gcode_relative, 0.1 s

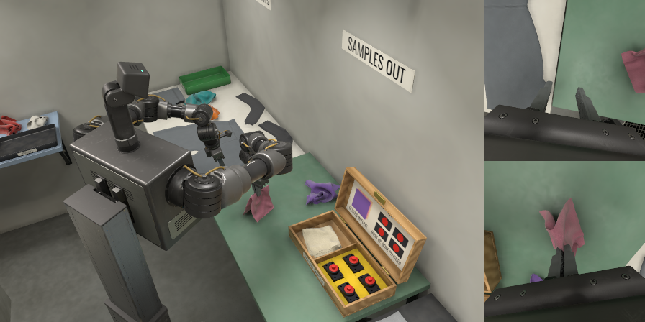R 553 -53 107, 11 0 -99, 6 100 0, 3. L 598 185 147, 25 0 -97, -55 -82 -14, 46. Base. Camera -523 -954 1376, 59 53 -61, 61 -79 -9

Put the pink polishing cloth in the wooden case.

T1 G91 G1 X-2.5 Y-3.2 Z12.1 A-0.1 B-2.1 C0.5 S0.7
